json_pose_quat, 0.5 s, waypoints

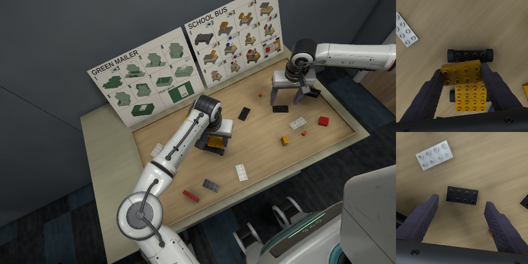R 504 -287 73, 0 0 -100, 57 82 0, 78. L 502 37 92, 0 0 -100, 69 73 0, 62. Base. Camera 240 127 811, 43 -7 -90, -50 -85 -17
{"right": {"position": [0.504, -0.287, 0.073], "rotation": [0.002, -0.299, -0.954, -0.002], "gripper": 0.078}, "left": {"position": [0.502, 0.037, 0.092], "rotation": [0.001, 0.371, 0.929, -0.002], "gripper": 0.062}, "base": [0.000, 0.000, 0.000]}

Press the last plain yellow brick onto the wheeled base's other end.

{"left": {"position": [0.508, 0.057, 0.092], "rotation": [0.000, 0.431, 0.902, 0.000], "gripper": 0.052}}
